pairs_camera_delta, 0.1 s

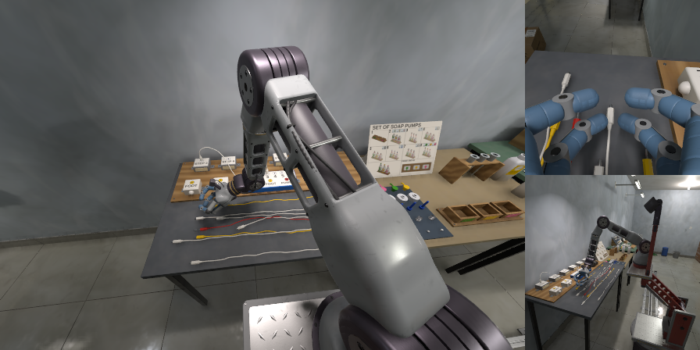R -247 125 722, -85 46 27, -18 -73 67, 22, tips 18 -19 131, 18 19 130, -18 13 146, -18 -13 146. Base. Head -6 45. Camera 692, 0 -71 -70

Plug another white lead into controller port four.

position x=+4 y=+18 z=+12 rotation rx=-2.6 ry=+2.2 rz=+2.6 grip=+1 thumb thumb_x=+0 thumb_y=+0 thumb_z=+0 index index_x=+0 index_y=+1 index_z=+0 middle middle_x=+0 middle_y=+0 middle_z=+0 ring ring_x=+0 ring_y=+0 ring_z=+0 | base forward=+0 left=+0 turn_left=+0.0 | head pan=-0.1 tilt=+0.0
